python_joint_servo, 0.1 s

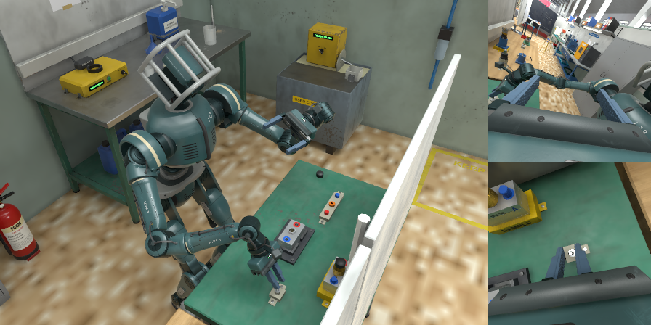R joints 54 29 -43 85 37 -85 -149, 630 -206 924, 52 2 -86, 5 -100 0, 20. L joints 62 16 -14 90 -63 88 -17, 442 45 1254, -26 -96 -7, -93 22 30, 110. Torso joints 382. Base. Camera 1034 -831 2007, -50 59 -63, 78 63 -3
right.servo_j([0.944, 0.499, -0.743, 1.485, 0.651, -1.480, -2.602])
right.gripper.move(0.020)
left.servo_j([1.075, 0.285, -0.248, 1.573, -1.098, 1.533, -0.295])
left.gripper.move(0.110)
torso.move(0.382)
base.move(0.000, 0.000, 0.000)

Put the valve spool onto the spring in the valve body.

right.servo_j([0.928, 0.500, -0.748, 1.479, 0.643, -1.455, -2.601])
